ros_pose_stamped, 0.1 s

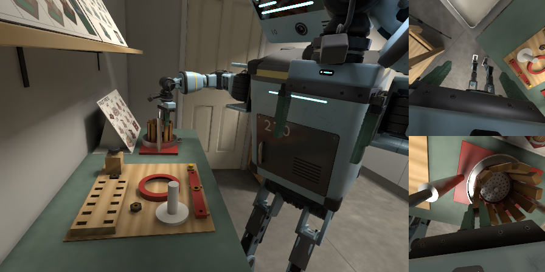R 125 -661 152, 1 1 -100, -9 -100 -1, 11. L 402 159 384, 0 0 -100, 0 -100 0, 110. Base. Camera 760 266 494, -67 -66 -34, -72 69 8
right_pose: {position: {x: 0.1245, y: -0.6613, z: 0.1522}, orientation: {x: -0.999, y: 0.044, z: -0.005, w: 0.003}}
right_gripper: {position: 0.0109}
left_pose: {position: {x: 0.4019, y: 0.1590, z: 0.3837}, orientation: {x: -1.000, y: 0.000, z: 0.001, w: 0.001}}
left_gripper: {position: 0.1100}
base: {forward: 0.0000, left: 0.0000, turn_left: 0.000}

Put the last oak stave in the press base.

right_pose: {position: {x: 0.1249, y: -0.6613, z: 0.1367}, orientation: {x: -0.999, y: 0.044, z: -0.006, w: 0.002}}
right_gripper: {position: 0.0002}
left_pose: {position: {x: 0.4018, y: 0.1590, z: 0.3838}, orientation: {x: -1.000, y: 0.000, z: 0.001, w: 0.001}}
